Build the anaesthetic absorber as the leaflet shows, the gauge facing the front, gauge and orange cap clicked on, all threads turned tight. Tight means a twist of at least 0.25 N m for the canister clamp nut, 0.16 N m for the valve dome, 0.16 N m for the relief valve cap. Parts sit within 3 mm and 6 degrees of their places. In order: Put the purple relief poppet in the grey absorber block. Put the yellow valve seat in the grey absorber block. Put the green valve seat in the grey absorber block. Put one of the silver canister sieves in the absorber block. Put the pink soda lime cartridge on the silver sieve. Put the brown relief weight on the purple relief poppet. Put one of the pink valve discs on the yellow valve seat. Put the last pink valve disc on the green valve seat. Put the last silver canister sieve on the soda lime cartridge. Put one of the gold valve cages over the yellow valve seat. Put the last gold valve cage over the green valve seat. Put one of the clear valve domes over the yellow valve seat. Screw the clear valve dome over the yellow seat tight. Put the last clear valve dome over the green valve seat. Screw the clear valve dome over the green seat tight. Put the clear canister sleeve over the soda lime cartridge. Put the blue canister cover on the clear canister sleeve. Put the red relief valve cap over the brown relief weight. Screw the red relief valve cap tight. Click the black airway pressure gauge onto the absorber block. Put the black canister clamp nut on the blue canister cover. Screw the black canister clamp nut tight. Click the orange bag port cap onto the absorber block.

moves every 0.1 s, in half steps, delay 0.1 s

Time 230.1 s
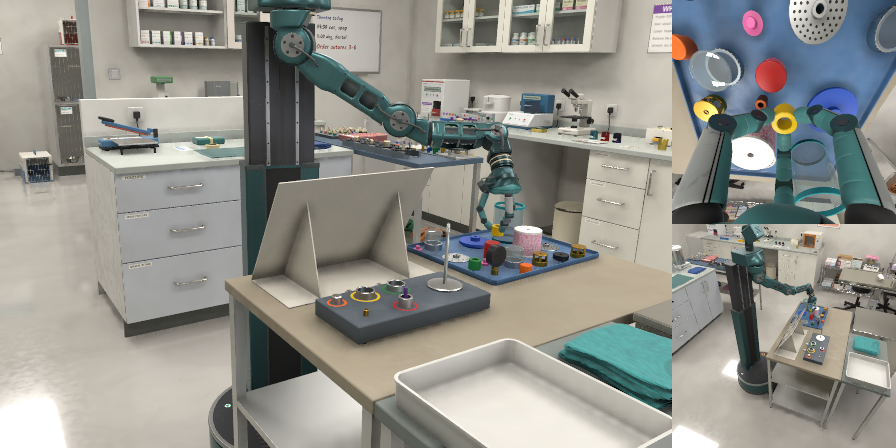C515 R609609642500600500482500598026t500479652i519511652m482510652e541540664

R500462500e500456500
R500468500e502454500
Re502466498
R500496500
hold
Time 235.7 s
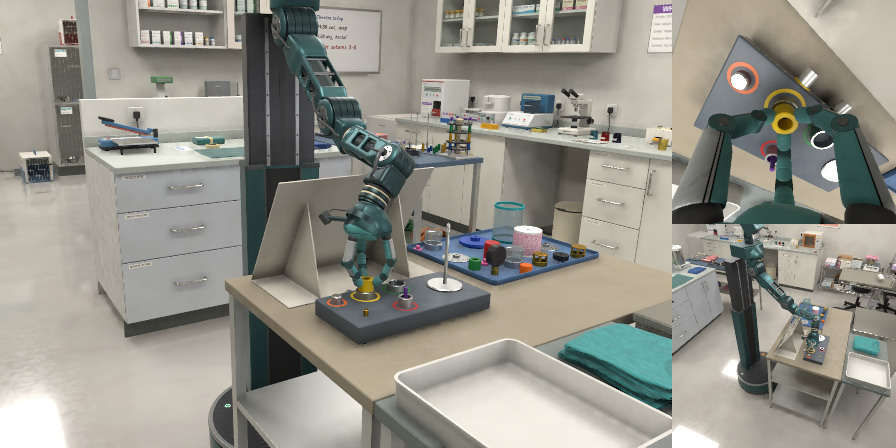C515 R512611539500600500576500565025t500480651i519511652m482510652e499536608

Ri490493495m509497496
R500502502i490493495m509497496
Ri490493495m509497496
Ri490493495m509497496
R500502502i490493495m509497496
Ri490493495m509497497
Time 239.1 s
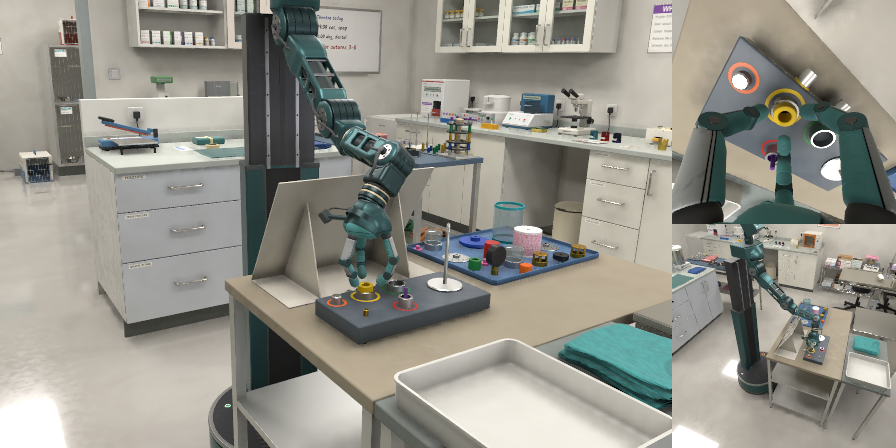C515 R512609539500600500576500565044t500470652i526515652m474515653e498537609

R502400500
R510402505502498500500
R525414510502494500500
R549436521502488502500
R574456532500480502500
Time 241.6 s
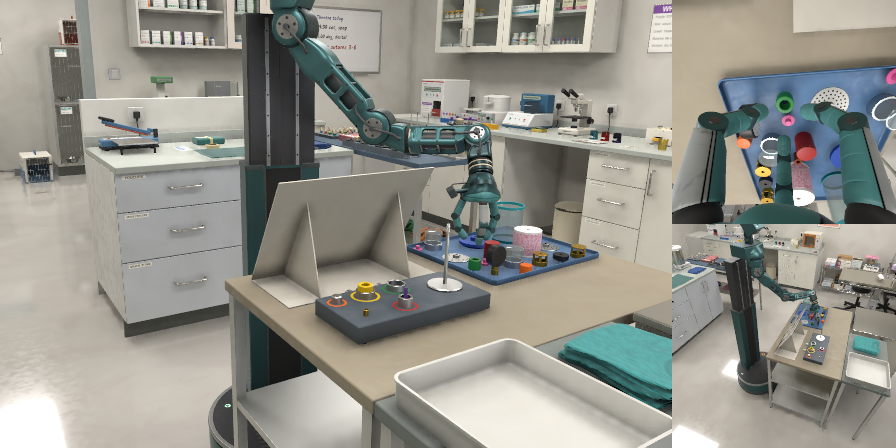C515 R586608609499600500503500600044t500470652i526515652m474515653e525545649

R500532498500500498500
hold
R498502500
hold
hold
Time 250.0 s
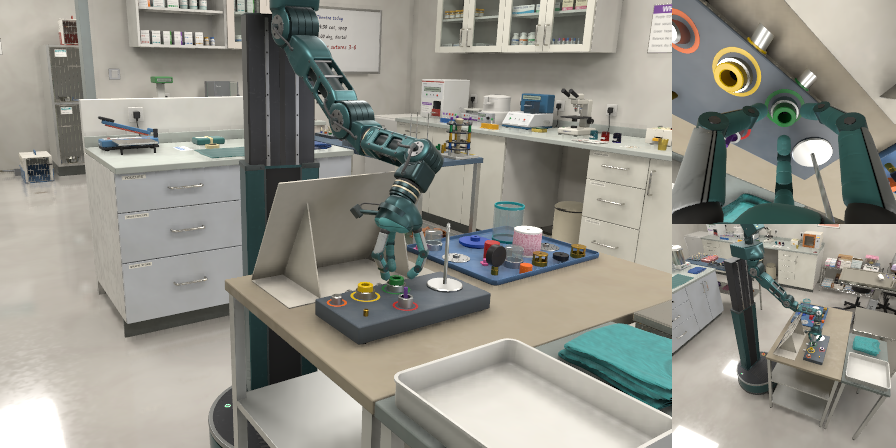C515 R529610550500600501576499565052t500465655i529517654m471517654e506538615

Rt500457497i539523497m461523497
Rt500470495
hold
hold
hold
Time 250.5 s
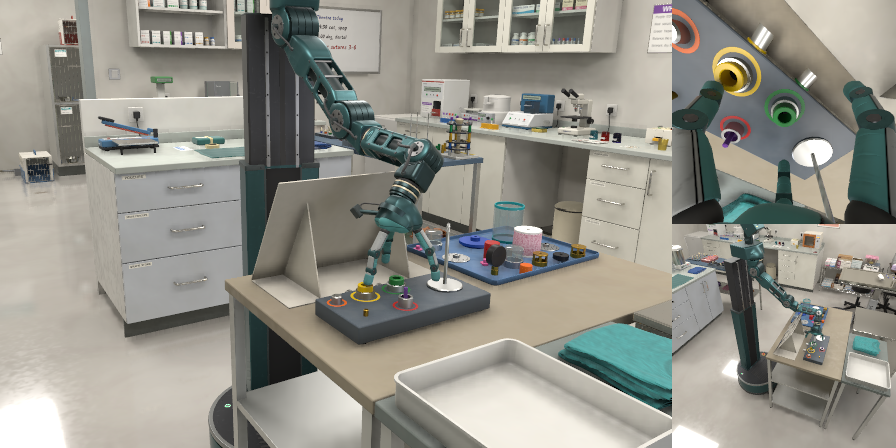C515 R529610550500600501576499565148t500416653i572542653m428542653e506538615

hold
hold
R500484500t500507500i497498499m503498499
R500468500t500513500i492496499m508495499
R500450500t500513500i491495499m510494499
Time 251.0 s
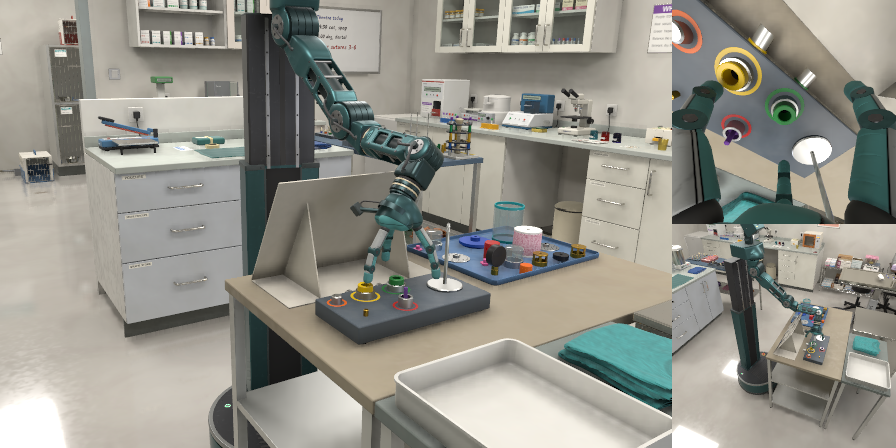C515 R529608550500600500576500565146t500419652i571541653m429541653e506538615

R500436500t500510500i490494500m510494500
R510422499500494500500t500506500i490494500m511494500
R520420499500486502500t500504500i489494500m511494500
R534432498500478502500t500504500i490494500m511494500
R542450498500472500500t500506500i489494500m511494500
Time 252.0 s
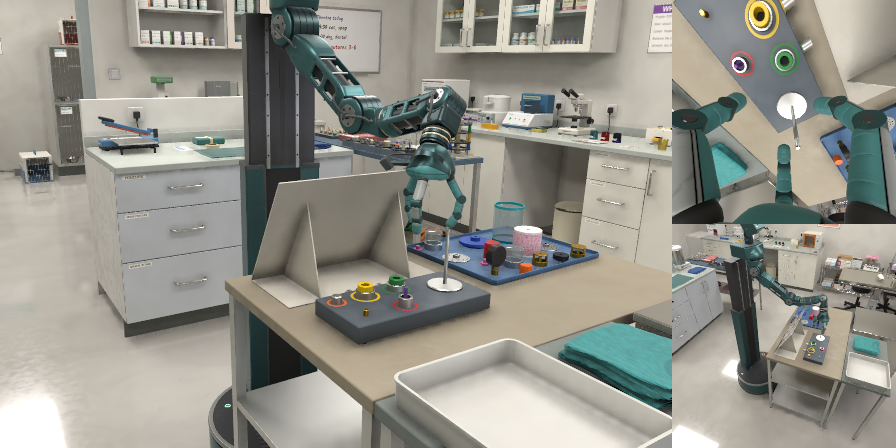C515 R546583550500600500547500588080t500444653i539523651m462522651e512535616

R557500511500464500500t500509500i489494486m510494487
R557498515500464498500t500512494i490494490m510494491
R559498519500466498500t500512490i491495494m509495495
R559500523500466500500t500512487i493496498m507496498
R562500530500466500500t500512489
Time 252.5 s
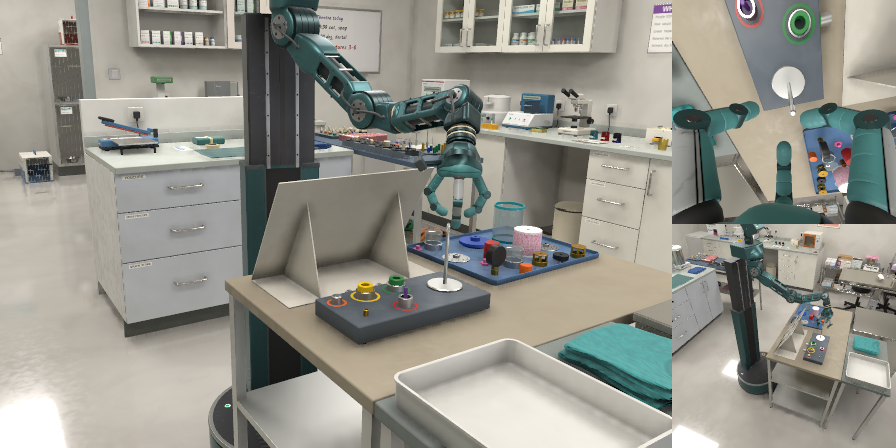C515 R559583553500600500519500598048t500459648i525514637m476514637e518532618

R566498538500466498500t500510493m502499500
R569498548500466498500t500508496
R566500562498470500500t500506499
R562500574500474500500t500494503i499499500m501499500
R553500583500480500500t500503500i500500501m501500500
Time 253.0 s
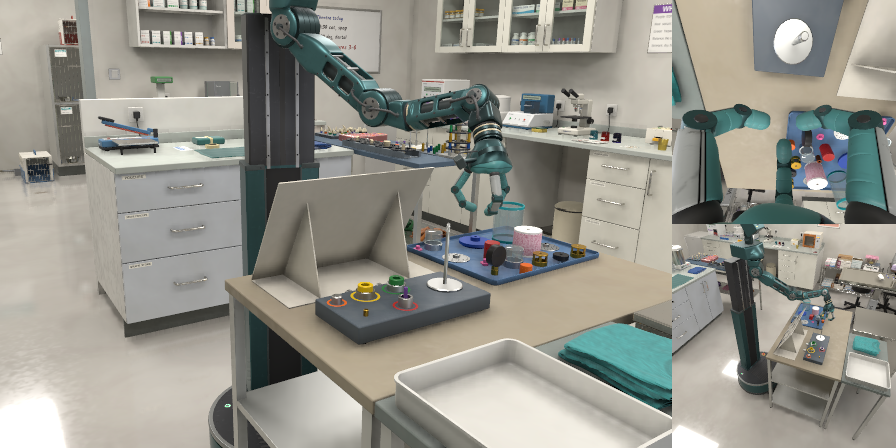C515 R577583565500600500488500599032t500474636i521512636m479512636e524531624

R545498589500488498500
R531500594
R520498597500504500500
R508500599502510500500
R500500600502516500500
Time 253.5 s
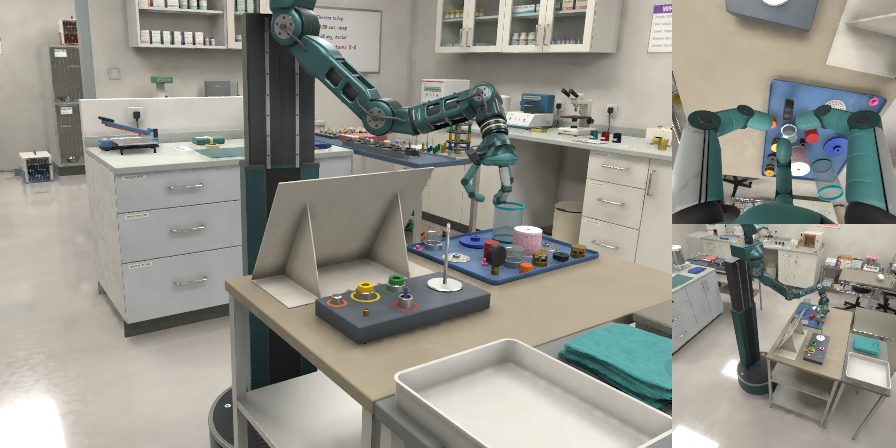C515 R588582589500600499480501598030t500477636i521512637m480511636e527538637

R490504600502520500500
R482508599500524500500
R474516595500526502500
R471526588502528502500
R471540578502528502500
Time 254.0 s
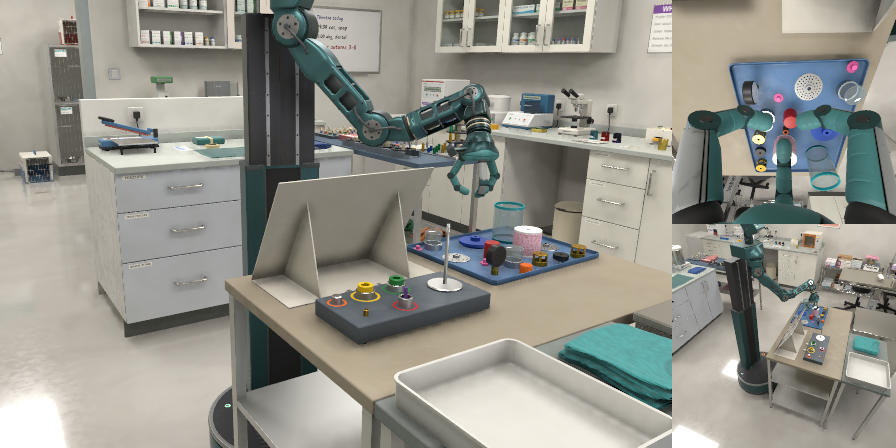C515 R584585618500600499501501600030t500477636i521512637m480511636e524547652

R474556563502524500500
R482572541500516500500
R489584521500508502500
R493590510
R498590502502500500500
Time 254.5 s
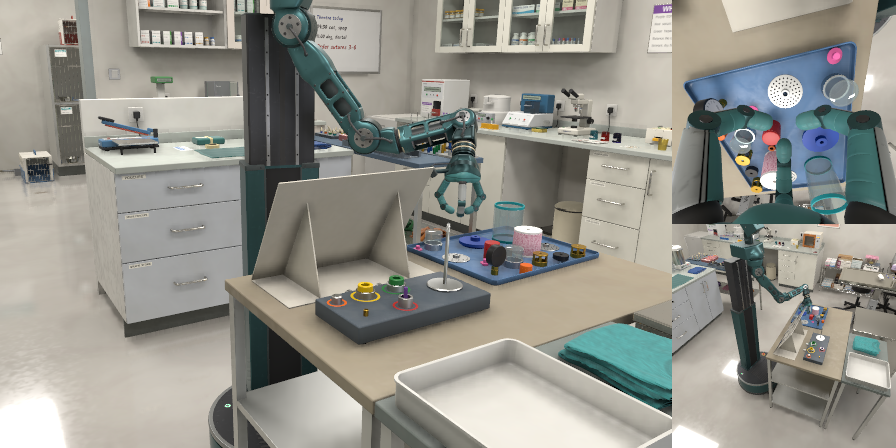C515 R579602630499600499517501599030t500477636i521512637m480511636e518553660

R500582500
R500568500
R500550500
R500534500
R500518500
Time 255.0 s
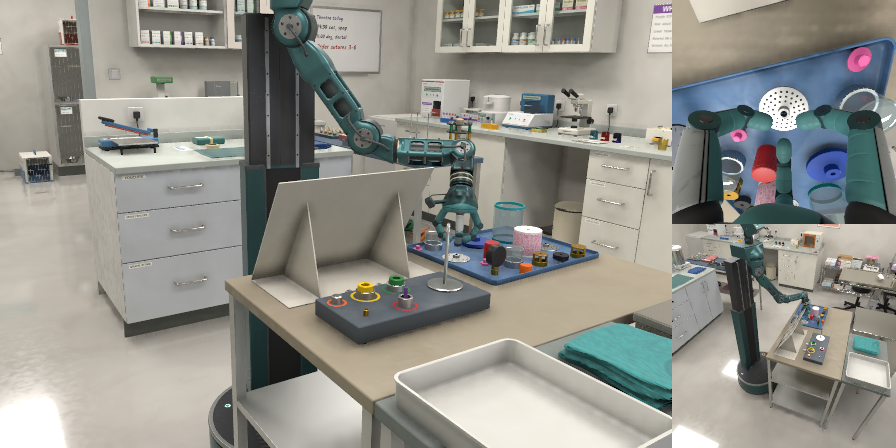C515 R578621630499600500517500599030t500477636i521512637m480511636e518553660

hold
hold
hold
R500508500
R500518500
R500526498
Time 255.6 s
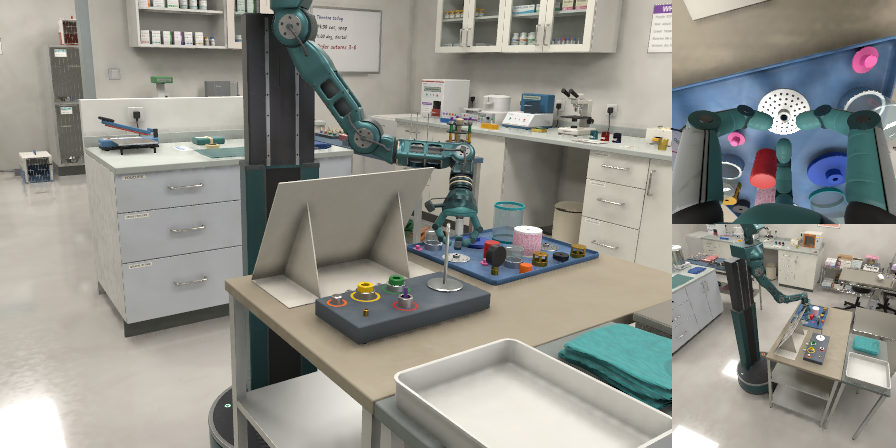C515 R578623630500600500517500599030t500477636i521512637m480511636e518553660

R500530498t500502500i497498499m502499500
R500528500t500504500i495497499m504498500
R500518500t500504500
R500508500t500504500i496497500m504498500
Rt500503500i496498500m504498500
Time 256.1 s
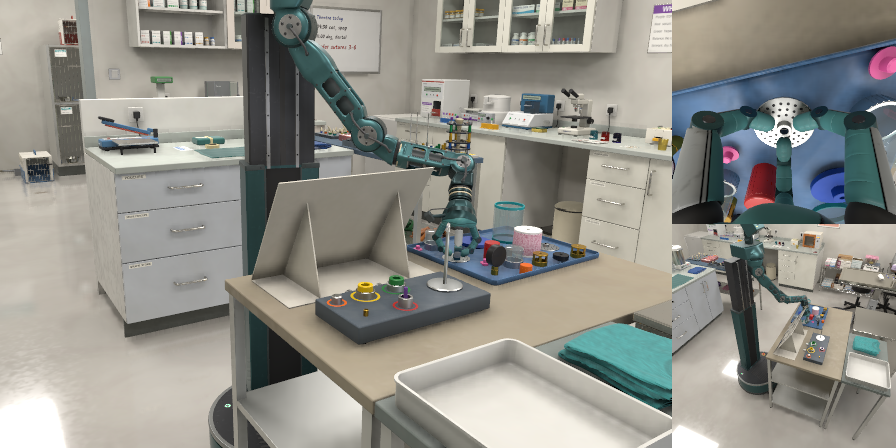C515 R578630630500600500517500599023t500480636i517510636m483510636e520551659

Rt500503500i496498500m504498500
Rt500504500i496498500m504498500
Rt500504500i501500500m499500500
Rt500500499i499499499m501500499
Rt500501498i496498497m504498497
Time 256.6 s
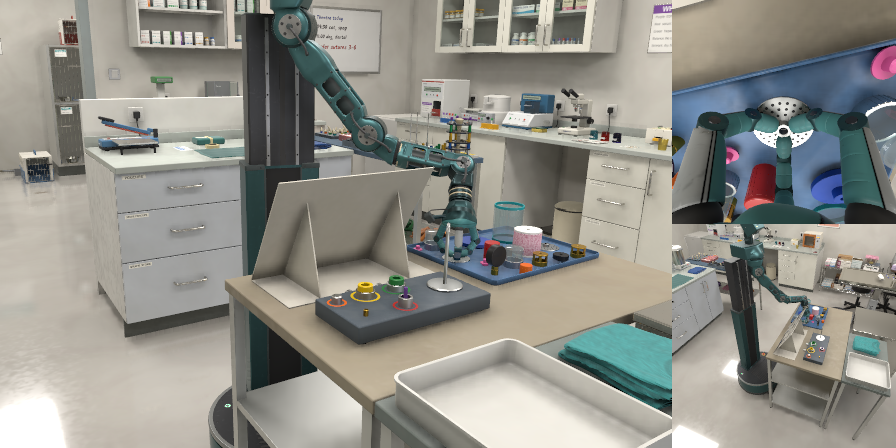C515 R579630630500600500517500599014t500484637i513508637m486508637e520551659

Rt500501498i494497497m506497497
hold
Rt500502499i496498498m504498498
R500496500
R500484500
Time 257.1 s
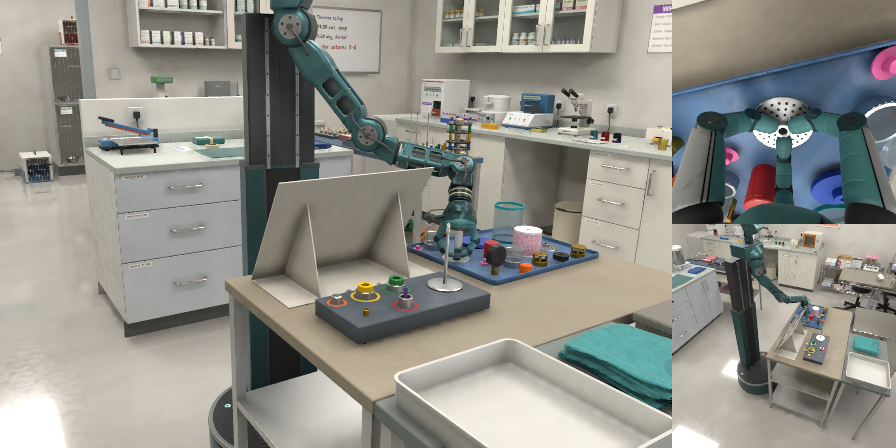C515 R578630630500600500517500599013t500484636i512507636m487507636e520551659

R500466500
R500444500
R498426500
R500410500
R500400500500500500500
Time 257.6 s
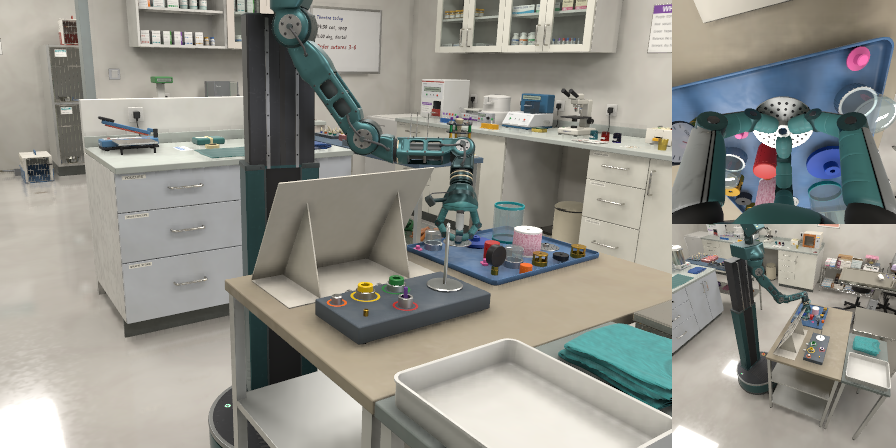C515 R578616630500600500517500599013t500484636i512507636m487507636e517553660

R500394500
R500392500
R500394496
R501400490
R500412468
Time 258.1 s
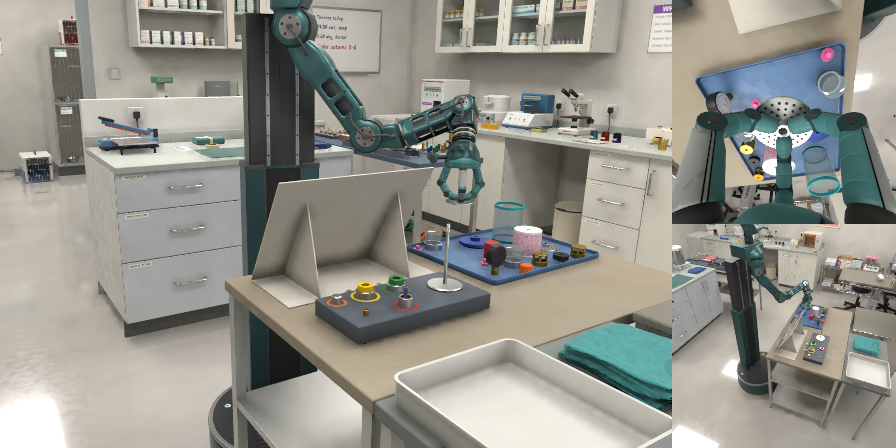C515 R579588629500600500517500599013t500484636i512507636m487507636e519552659

R499426446
R497442422
R494456405500498500500
R488472397500496500500
R484482395
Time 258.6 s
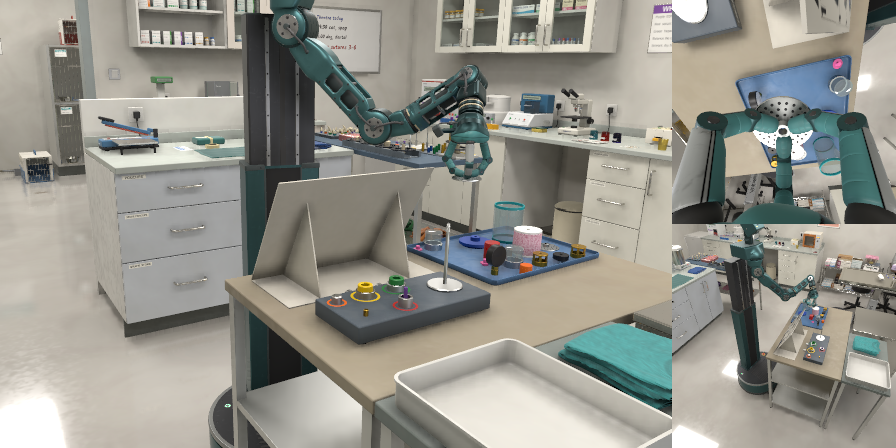C515 R578572611500600500516500599013t500484636i512507636m487507636e525545650

R478490397
R472494396498498500500
R468496398
R464498400500498500500
R458502401
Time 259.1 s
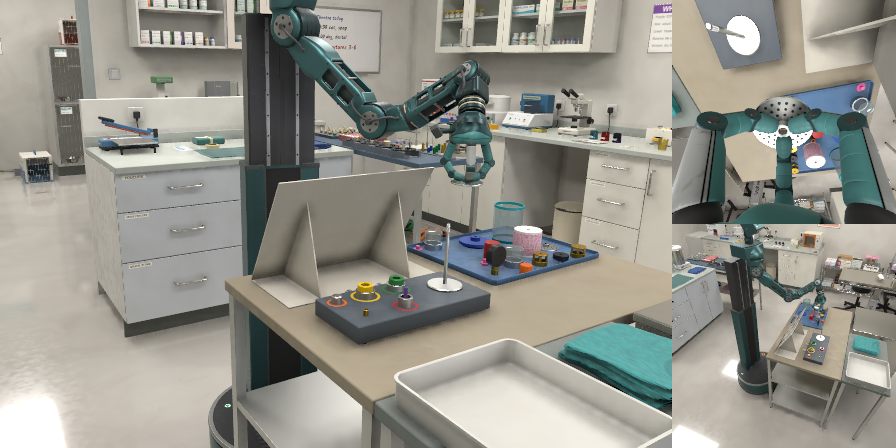C515 R572570586500600500514500599013t500484636i512507636m487507636e524540635

R455508405
R453518411498498498500
R455530419
R462542438498498500500
R473548456
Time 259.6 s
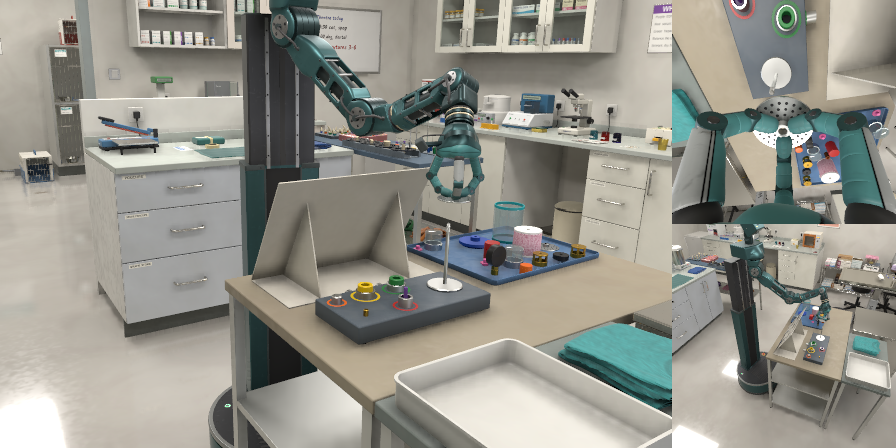C515 R559575560500600501512499599013t500484636i512507636m487507636e517537622

R485546477
R492538492
R498520500
hold
hold
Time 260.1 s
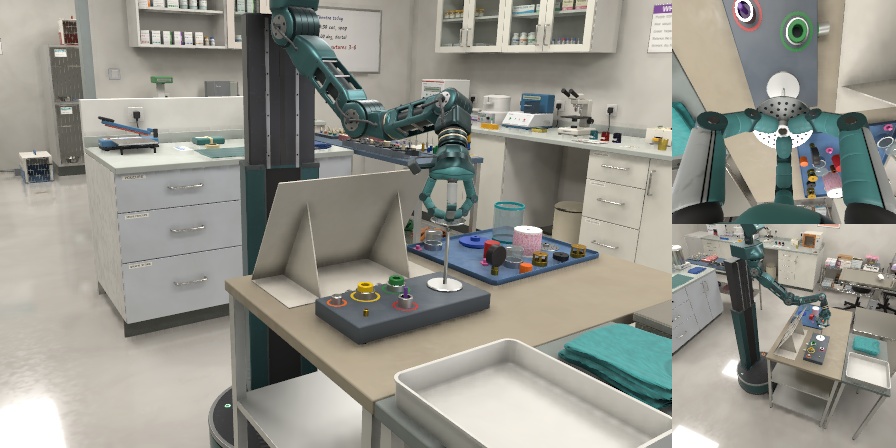C515 R556584555500600500512500599013t500484636i512507636m487507636e514538621

hold
R502502500t500503498i497497498m503497498
R504506500i497497498m503497498
R502508500i497497498m503497498
R500508500i497497497m503497498
R500508500i497497497m503497498
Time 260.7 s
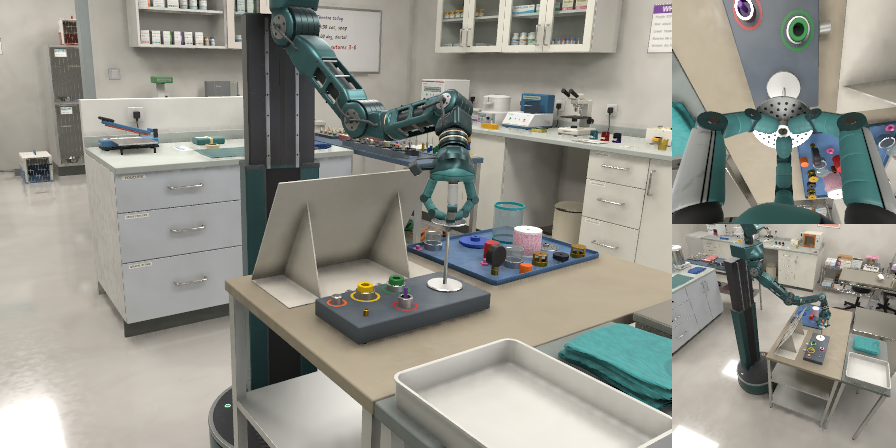C515 R556585555500600500512500599013t500484636i512507636m487507636e514538621

R500506500i497497497m503497498
Ri497497498m503497498
Ri497497498m503497498
Ri497497498m503497498
Ri497497498m503497498
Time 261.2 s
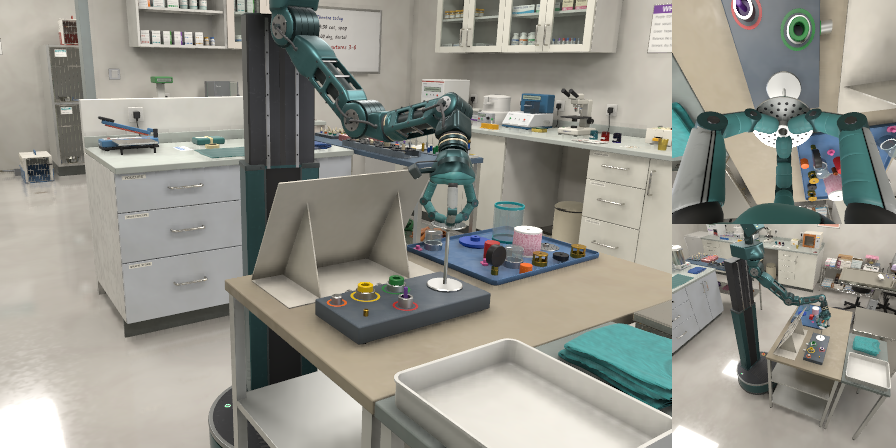C515 R556587555500600500512500599013t500484636i512507636m487507636e514538621

R500502500i497497498m503497498
R500508500i497497498m503497498
R500514500i497497498m503497498
R500524500i497497498m503497498
R500534500i497497498m503497498
R500544502i497497498m503497498
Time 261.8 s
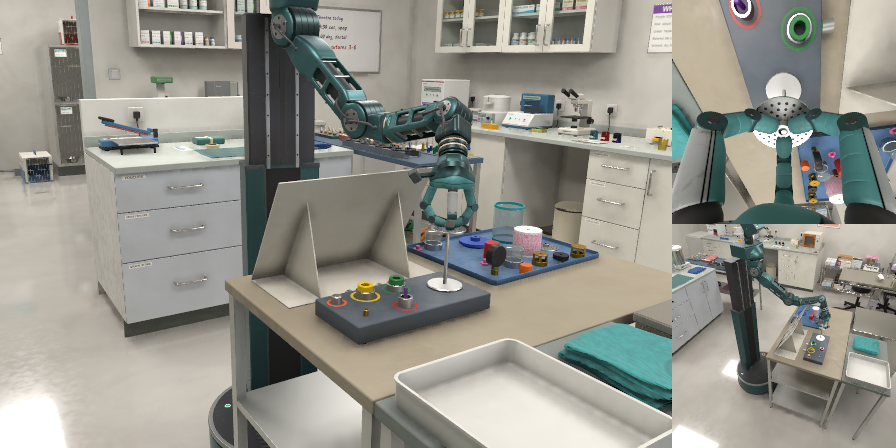C515 R556589555500600500512500599013t500484636i512507636m487507636e514538621

R500552502i497497498m503497498
R500554500i497497498m503497498
R500548500i497497498m503497498
R498536500i497497498m503497498
R500526500i497497498m503497498
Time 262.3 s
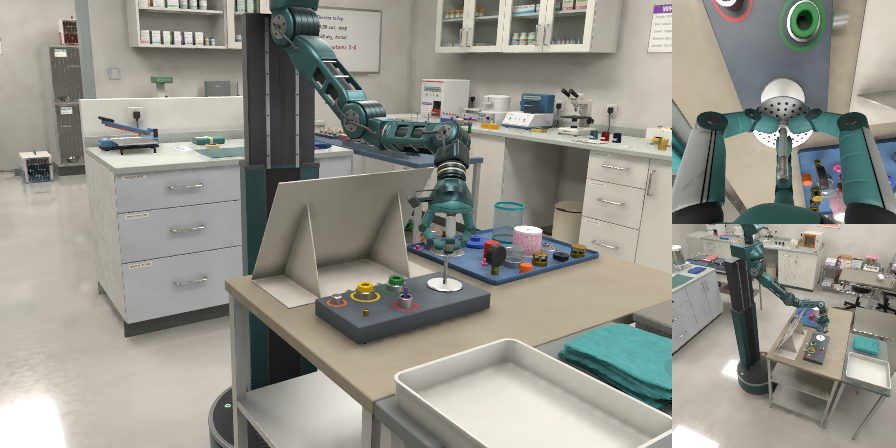C515 R556602555500600500512500599013t500484636i512507636m487507636e514538621

R500516500i497497498m503497498
R500510500t500502499i498498498m502497498
Rt500501500i499499500m501499500
Rt500499500i501500500m499500500
Rt500499500i501501500m499501500
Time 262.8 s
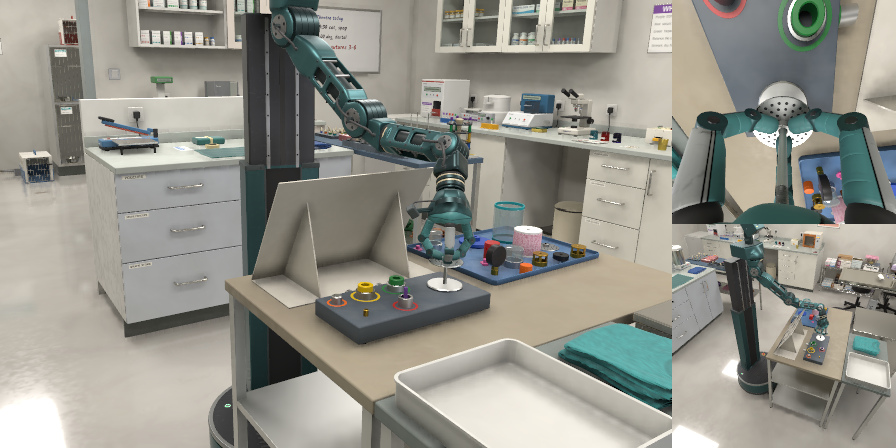C515 R556607555500600500512500599013t500484636i513507636m487507636e514538621

Rt500498499i502501499m498501499
Rt500497499i502501499m498501499
Rt500495500i505503500m495503500
Rt500497501
Rt500498501
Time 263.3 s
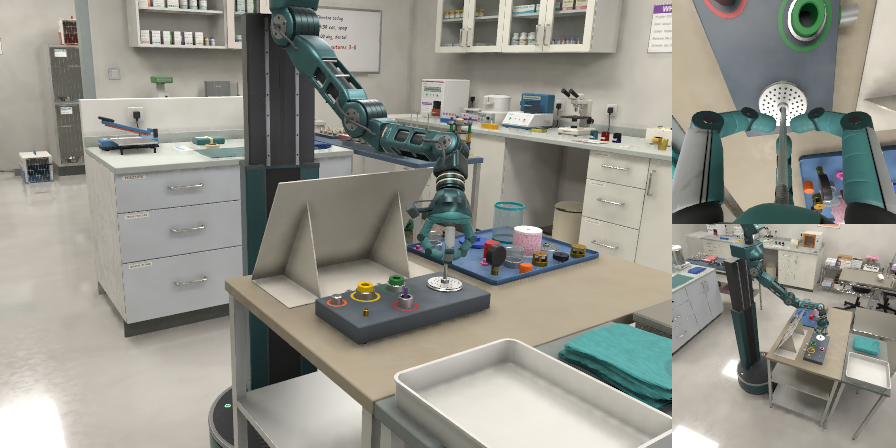C515 R556607555500600500512500599020t500480635i515509636m484509636e514538621

hold
hold
R500494500
R500480500
R500460500
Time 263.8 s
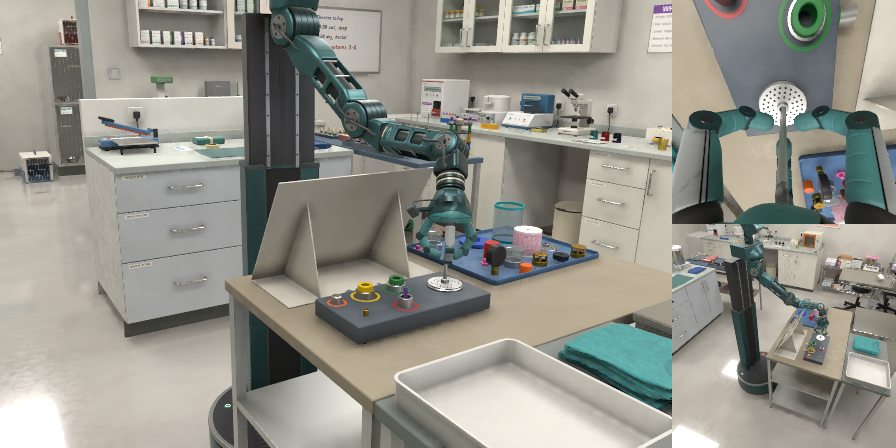C515 R556606555500600500512500599027t500478636i519511636m481511636e514538621

R500438500
R500420500
R500410500
R500412500t500496500i503502500m497502500
R502426502502498500500t500491500i508505500m492504500
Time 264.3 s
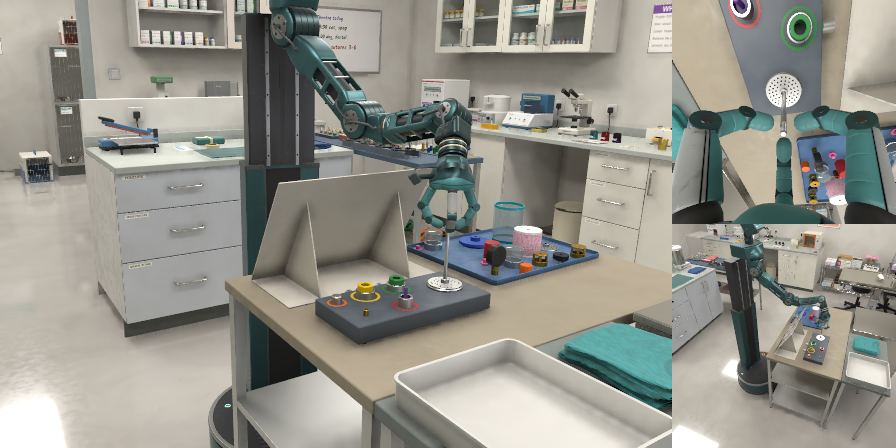C515 R556590555500600499512501599027t500478636i519511636m481511636e514539621

R509442511502496500500t500487504i512507505m488507505
R524458527500488500500t500486510i515509513m485509513
R539474548500480502500t500484515i513508514m487508514
R554486567500474502500t500484512i515509511m485508511
R566490578500468500500t500489506
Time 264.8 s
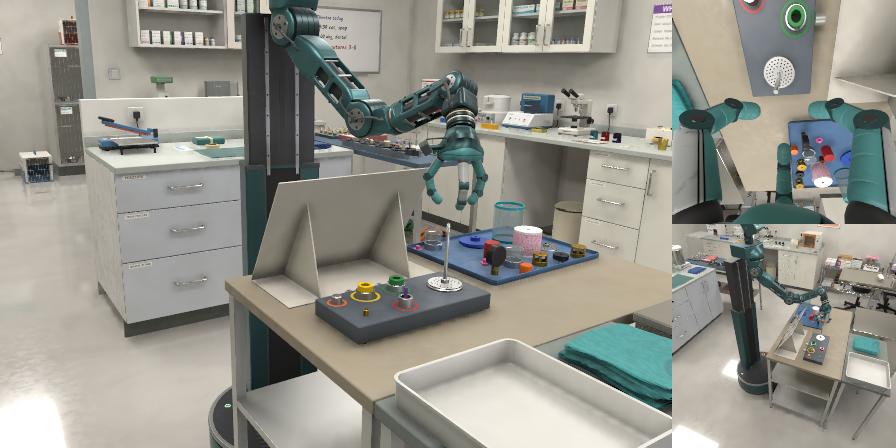C515 R562575563500600500501500600068t500458649i537521649m463521649e517537623

R571492582502466500500
R571492584502466500500
R571492584500466500500t500498500
R569494584500466500500
R571492584502464498500
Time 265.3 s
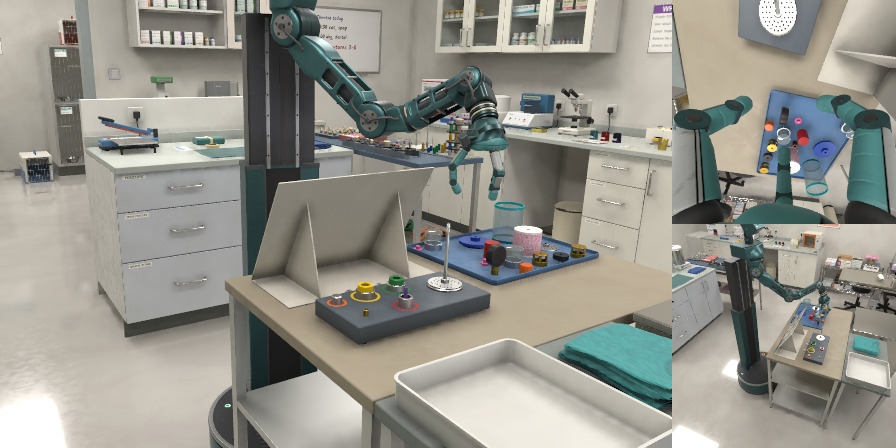C515 R581573585499600499470500596085t500449652i545526653m456525653e523539634

R571490584502464498500
R569490584500466500500
R571492584500466500500
R571492584500466498500
R571492584500466498500
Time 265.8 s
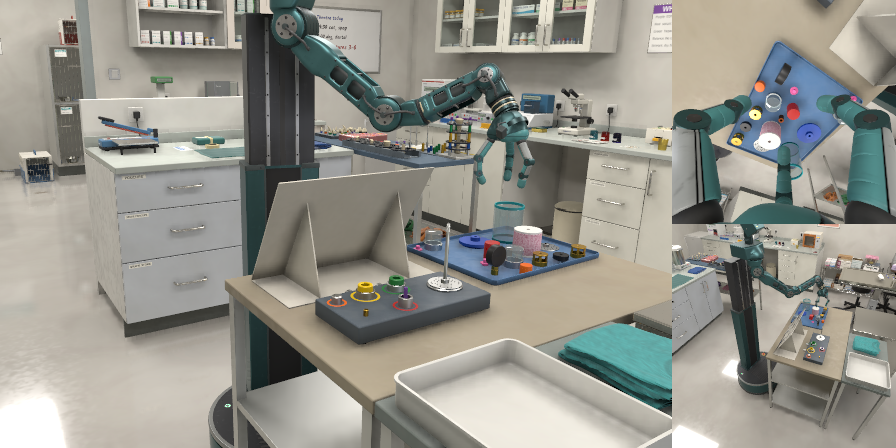C515 R600571608499600500441500581086t500449653i545526653m456525653e532536644

R571492582500466500500
R569492582502466500500
R567490582502466498500
R566492578500468498500
R558492570500472498500
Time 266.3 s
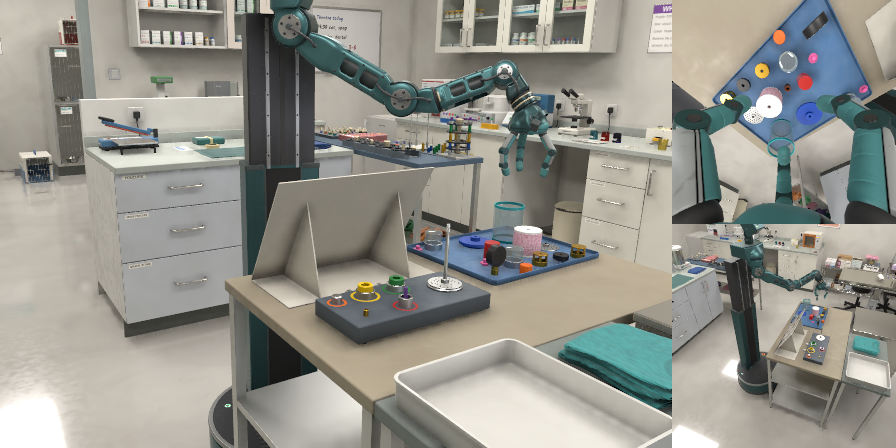C515 R619569630500600500419500559086t500449653i545526653m456525653e541527653

R549494557500476498500
R536494542500482500500
R524496529500488500500
R511498513
R502500502502498498500
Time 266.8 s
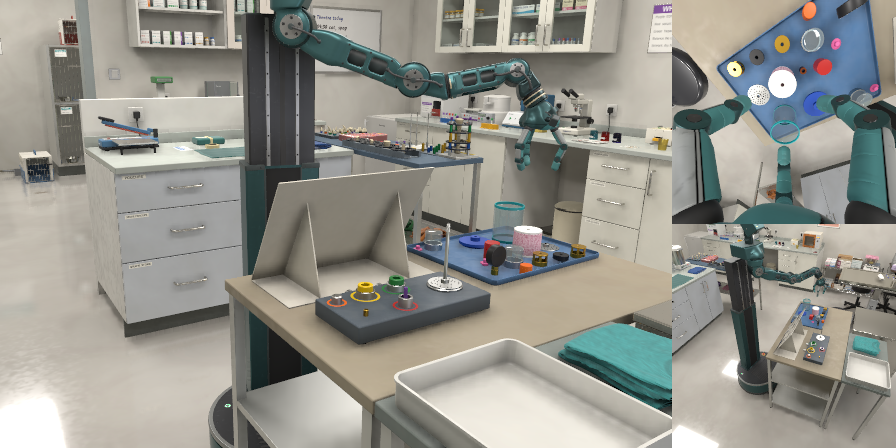C515 R629567642499600499410500544086t500449653i545526653m456525653e548515658

hold
hold
R500500500
R500508500e500508500
R500520500e500520502
